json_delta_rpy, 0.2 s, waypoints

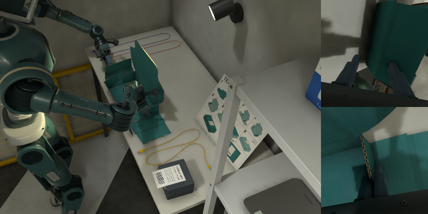R 506 -111 837, 34 2 -94, 5 -100 0, 3. L 431 211 887, 6 -82 -57, 2 -57 82, 53. Base. Camera 124 -1141 2072, 27 62 -73, 92 -40 0

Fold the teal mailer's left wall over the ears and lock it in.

{"right": {"position": {"x": -3.1, "y": -1.7, "z": -14.0}, "rotation": {"roll": 0.2, "pitch": 1.3, "yaw": 0.2}, "grip": 0.03}, "left": {"position": {"x": -8.3, "y": -26.8, "z": 6.6}, "rotation": {"roll": -0.2, "pitch": 0.2, "yaw": 0.1}, "grip": 0.51}, "base": {"forward": 0.0, "left": -0.1, "turn_left": 0.0}}
